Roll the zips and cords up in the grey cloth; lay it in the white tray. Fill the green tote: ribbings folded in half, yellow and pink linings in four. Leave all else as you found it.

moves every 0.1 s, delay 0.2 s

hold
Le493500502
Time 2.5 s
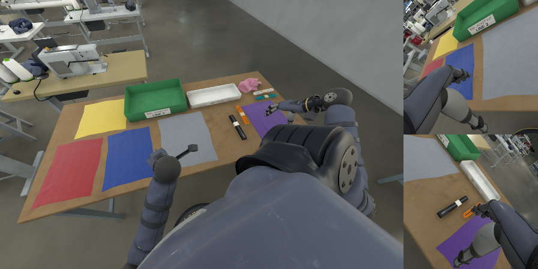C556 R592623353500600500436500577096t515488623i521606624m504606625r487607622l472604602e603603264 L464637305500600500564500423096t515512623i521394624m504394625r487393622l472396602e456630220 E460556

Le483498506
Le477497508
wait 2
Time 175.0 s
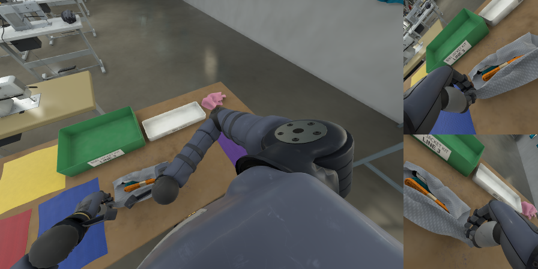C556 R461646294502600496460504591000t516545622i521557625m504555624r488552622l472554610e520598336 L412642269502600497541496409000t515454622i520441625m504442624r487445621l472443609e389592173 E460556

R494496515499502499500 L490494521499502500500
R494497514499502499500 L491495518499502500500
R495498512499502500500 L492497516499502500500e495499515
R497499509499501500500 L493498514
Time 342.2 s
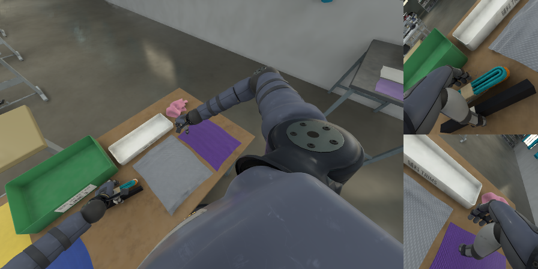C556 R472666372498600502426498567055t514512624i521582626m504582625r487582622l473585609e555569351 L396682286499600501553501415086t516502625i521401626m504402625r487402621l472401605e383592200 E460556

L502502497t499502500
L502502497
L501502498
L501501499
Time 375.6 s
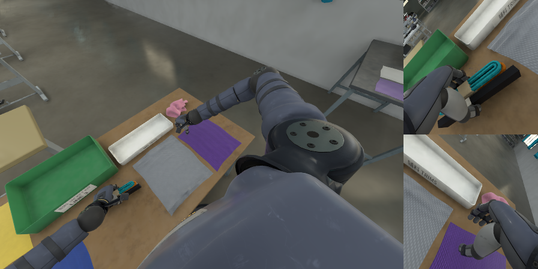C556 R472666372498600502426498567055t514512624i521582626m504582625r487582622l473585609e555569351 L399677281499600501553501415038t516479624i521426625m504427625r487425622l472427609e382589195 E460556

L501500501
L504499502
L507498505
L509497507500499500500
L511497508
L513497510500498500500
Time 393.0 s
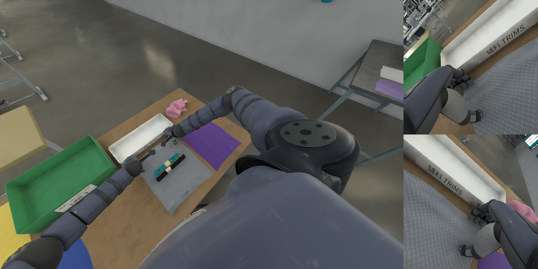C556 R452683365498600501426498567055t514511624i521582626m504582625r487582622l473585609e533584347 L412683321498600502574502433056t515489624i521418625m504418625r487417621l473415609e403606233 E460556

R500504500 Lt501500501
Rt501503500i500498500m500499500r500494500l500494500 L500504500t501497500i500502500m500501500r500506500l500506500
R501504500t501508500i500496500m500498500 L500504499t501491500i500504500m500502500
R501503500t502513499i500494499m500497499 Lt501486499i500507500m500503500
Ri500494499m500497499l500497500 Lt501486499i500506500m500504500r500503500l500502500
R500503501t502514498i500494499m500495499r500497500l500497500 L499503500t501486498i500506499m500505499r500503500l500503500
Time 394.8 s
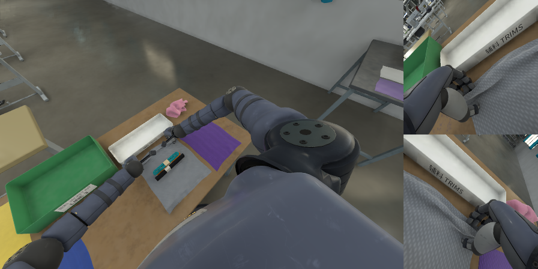C556 R453683364498600502426498567029t516527624i521571625m504572625r487569622l473571609e534585347 L413683321498600502574503433029t515473623i521430625m504428625r487432621l473430609e403606233 E460556

Rt500506499i500495499m500499500 L499504499t501490498i500505499m500504499r500503500l500503500
Rt501512497i500492498m500497499l500496500
Rt501512497r500498500l500498500 L500503499t500497500m500502500r500502500l500502500
Rt501508498r500498500l500498500 Lt500500501m500502501r500502500l500502500
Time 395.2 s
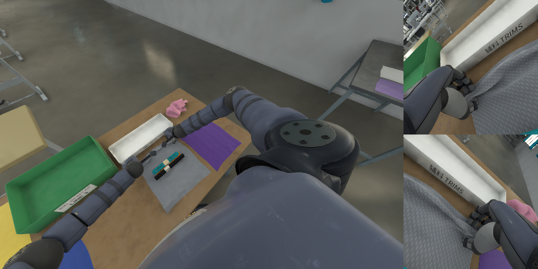C556 R453684364498600501426498567022t515531623i521566624m504570625r487566622l473568609e534585347 L413684320498600502574503433014t516463621i521436624m504433624r487435621l473432609e403607233 E460556

R500502500t500500501i500500501r500498500l500498500 L500504500t499504501i500500501m500501501r500502500l500503500
Rt499496502i500502501m500500501r500498500l500498500 Lt499505502i500499501r500502500
R501503500t499494502l500498500 Lt499506502r500502500l500502500
R500504500m500499501r500498500l500498500 Lt499506502i500498501
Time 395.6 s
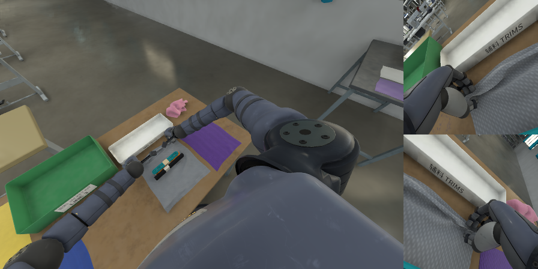C556 R453684364498600502426497567014t516537622i521563624m504567624r487564622l473566609e534585347 L413684321497600502574504433013t516464622i521437624m504435624r487437621l473436609e403607233 E460556

Rr500498500l500498500 L500504499m500500501r500502500l500501500
Rt499495502m500500501 Lt499507502i500498501
Rt499495502i500502501 Ll500501500
Rt499495502
R502505499t499493502r500502500l500502500 L501505498t500507502i500498501r500497500l499498500
Rt499497501r500499500l500499500 L501504498t500503501r500500501l499500500
R503504499t500501500i500498500m500499500l500499500 Lt500499500i500501500m500501500
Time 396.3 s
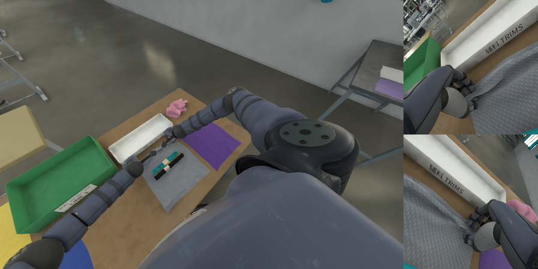C556 R453684364498600502426497567015t516535623i521565625m504566625r487562622l473564609e534585347 L413684321497600502574503433014t515465623i521436625m504435625r487439621l473437609e403607233 E460556

Rt500502500 L501505498t500497500i500502500r500502500l500502500
R502504499t500501500 Lt500498500
Rt500499500m500499500l500499500 Lt500499500
Rr500499500 Lt500501500m500501500r500501500l500501500
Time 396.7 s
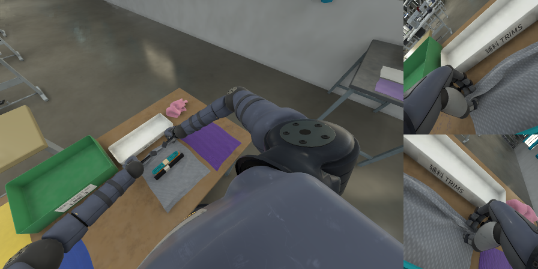C556 R453684364498600502426497567013t516537623i521564625m504566625r487561622l473563609e535585347 L413683320498600502574503433013t515464623i521437625m504435625r487439622l472437609e403607233 E460556

Rt499497501 Lt500502501
R501503500t500501500i500498500m500499500 L499503499t500498500i500502499m500501500
R501501500t500507498i500496498m500497499 L500501499t501492498i500505499m500502500
R501500500t501513496i500492498m500496499 L500499499t501486495i500508498m500504499r500501500l500501500
Rt501514495i500492498m500496499l500499500 Lt501486495i500508498m500504499
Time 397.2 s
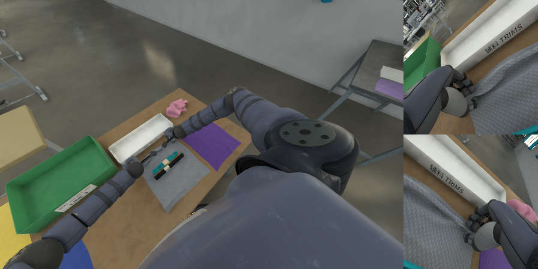C556 R453684363498600502426497567010t516538623i521562625m504564625r487560622l473562609e535585347 L413683320498600502574503433010t516462623i521439624m504437625r487440622l472438609e403607232 E460556

R500499500m500497499r500499500 L499499500m500504499r500502500l500502500
Rt501508497i499494498m500497499r500498500l500498500 Lt501492497i499506498
R500499500 L500499500m500503499r500502500l500502500
Rm500498500r500498500 Lt501492497i499507498
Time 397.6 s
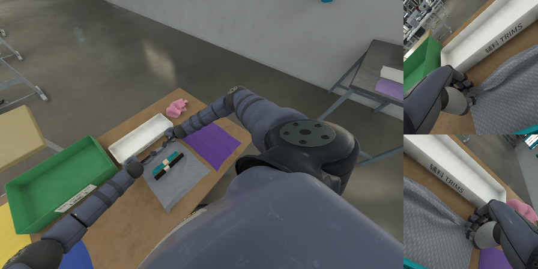C556 R454683363498600502426498567000t516546620i521559624m504559623r487559622l473561609e535585347 L413683320498600502574503433000t516455621i521442624m504441624r487442622l473440609e403607232 E460556

Rt501507497i500493498m500498500l500499500
Rl500499500 Lt501491497m500502500r500501500l500501500
Rt501508497r500499500 Li500508498m500503500
Ri499492498m500498500l500499500 Li500509497r500501500l500501500
Rr500499500l500499500 Lt501490496m501504499r500502500l500502500
Li500510497
Rt502509497i500491497m500497499r500498500l500498500
Rt502510496 Lt501489496
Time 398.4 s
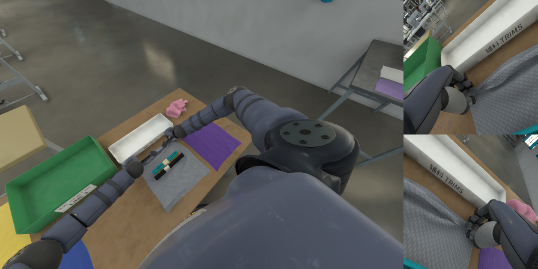C556 R454683363498600502426498567000t515546621i520559625m504558624r487556622l473558609e535584347 L413683320498600502574503433000t516455621i521441625m504443624r487445622l473443609e403607232 E460556

Ll500501500
Ri499490496m500497499l500499500 Li499510496r500501500
Rt501510496 Lt501488495i499511496m500504498
Ll500501500
hold
Rr500499500
R500499500 L500499500
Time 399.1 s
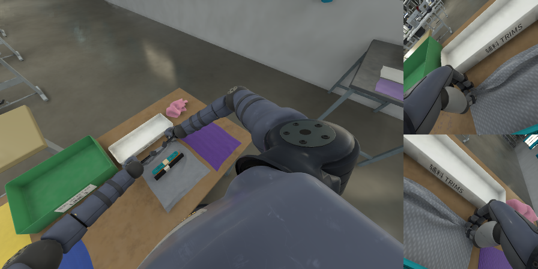C556 R454683363498600502426498567000t515547621i521559625m504557624r487554622l473556609e535584347 L413683320498600502574503433000t516455622i521441625m504443624r487447622l473445609e403607232 E460556

R500497500 L500497499
R501494499 L500494499
R501490498 L502490498
R503486498 L503487496
R505483496 L505484494500500499500
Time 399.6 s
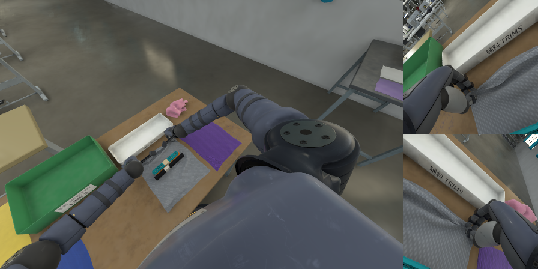C556 R454680362498600502426498567000t515547621i520559625m504556624r487554622l473556609e536583348 L414680319498600502574503433000t516455622i521441625m504443624r487447622l473445609e402606231 E460556

R508482494 L507483492
R510483492499500499500 L509483491499500499500
R511484491 L510484490e493495497
R511486489e511489504 L511485490
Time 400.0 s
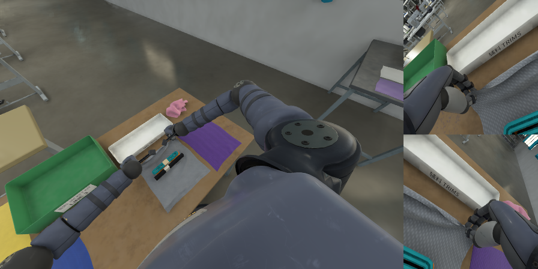C556 R457674360499600501426498567000t515547621i520559625m504556624r487554622l473556609e541579350 L417674316499600501574502433000t516455622i521441625m504443624r487447622l473445609e400605229 E460556

R512487489 L511488489
R513488489 L513490487
R515491487499500499500 L514491486499500499500
R515494486 L515493486
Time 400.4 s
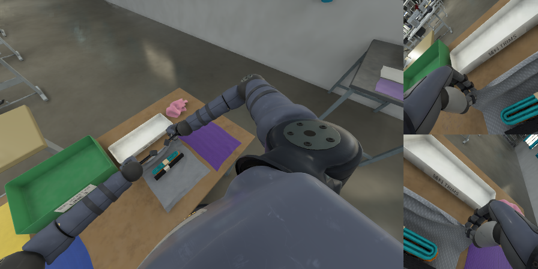C556 R462668356499600501426499567000t515547621i520559625m504556624r487554622l473556609e547575351 L422668311499600501574501433000t516455622i521441625m504443624r487447622l473445609e398604226 E460556

R516497487 L514497486
R515501486499500499500 L514501486499500500500
R515505486 L514505486
R515507487e508502498 L515508486499500499500e503504496
